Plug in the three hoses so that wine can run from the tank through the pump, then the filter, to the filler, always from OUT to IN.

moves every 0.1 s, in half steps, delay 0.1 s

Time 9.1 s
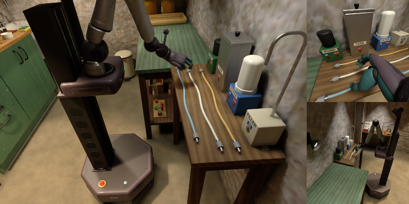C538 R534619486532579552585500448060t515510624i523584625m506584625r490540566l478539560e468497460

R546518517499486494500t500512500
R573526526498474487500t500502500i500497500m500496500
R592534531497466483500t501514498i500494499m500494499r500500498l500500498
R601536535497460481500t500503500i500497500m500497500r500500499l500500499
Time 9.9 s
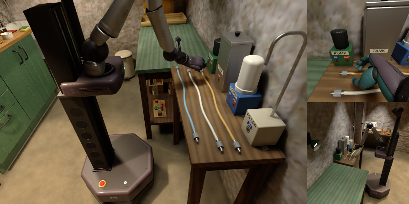C538 R560628496525576560596485478021t516531623i523567625m506567624r490540565l479539559e491513455

R555520520500480490500m500505501r500500501l500500501
R537512511
R519504506501494496500
hold
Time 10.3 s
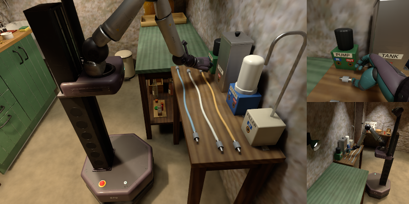C538 R567631499523575562597481487034t515522624i524572625m506571625r490540566l479539560e496519452

hold
hold
R497508516
R496516534
R497528550500498500500
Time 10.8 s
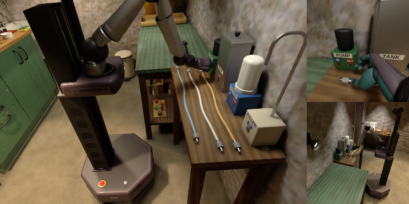C538 R567631500523575562597480487034t515522624i524572625m506571625r490540566l479539560e497520454

R496536556
R495542548
R495544536
R496538522
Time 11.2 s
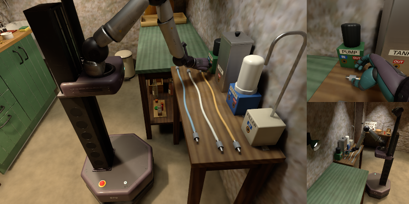C538 R567637508523575562597480488035t515522624i524572625m506571625r490540566l479539560e501525460

R498530510e515528519
R499518504e510518514
hold
R498504500
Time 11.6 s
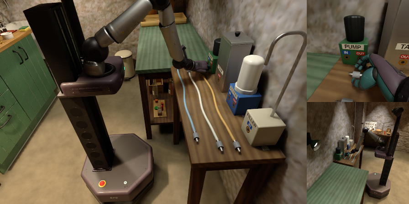C538 R567642511523575562597480488035t515522624i524572625m506571625r490540566l479539560e502529462

hold
hold
hold
Rt500505500i500495500m500496500
hold
